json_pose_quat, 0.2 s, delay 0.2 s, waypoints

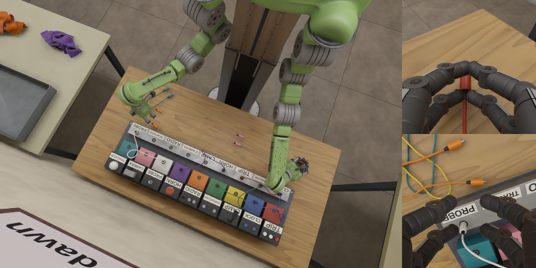R 420 -354 165, 0 0 -100, 34 94 0, 23, tips 18 -20 147, 18 20 147, -18 20 146, -18 -20 147. L 314 462 49, -65 55 -53, 64 77 1, 0, tips 18 4 146, 18 -5 146, -18 -13 147, -18 5 146. Base. Camera 652 40 1237, -23 -10 -97, -40 92 0
{"right": {"position": [0.420, -0.354, 0.165], "rotation": [0.001, -0.172, -0.985, -0.001], "gripper": 0.023, "thumb": [0.018, -0.020, 0.147], "index": [0.018, 0.020, 0.147], "middle": [-0.018, 0.020, 0.146], "ring": [-0.018, -0.020, 0.147]}, "left": {"position": [0.314, 0.462, 0.049], "rotation": [0.456, -0.296, -0.822, -0.169], "gripper": 0.000, "thumb": [0.018, 0.004, 0.146], "index": [0.018, -0.005, 0.146], "middle": [-0.018, -0.013, 0.147], "ring": [-0.018, 0.005, 0.146]}, "base": [0.000, 0.000, 0.000]}

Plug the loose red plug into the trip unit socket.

{"right": {"position": [0.420, -0.355, 0.165], "rotation": [0.000, -0.173, -0.985, -0.001]}, "left": {"position": [0.309, 0.464, 0.086], "rotation": [0.346, -0.315, -0.874, -0.131], "thumb": [0.018, -0.021, 0.128], "index": [0.018, 0.032, 0.118], "middle": [-0.018, 0.027, 0.120], "ring": [-0.018, -0.032, 0.119]}}
